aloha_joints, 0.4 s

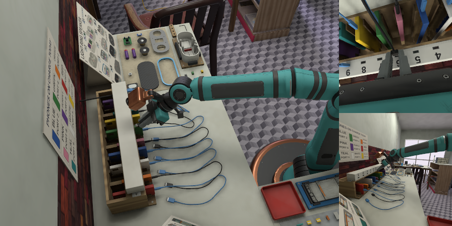R joints 31 3 100 26 35 -36, 749 -355 995, 71 -14 -69, 19 98 0, 15. Camera 889 310 1964, -21 -55 -81, -92 39 -3
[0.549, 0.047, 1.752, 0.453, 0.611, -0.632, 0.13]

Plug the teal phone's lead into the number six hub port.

[0.541, 0.065, 1.730, 0.443, 0.612, -0.618, 0.00]
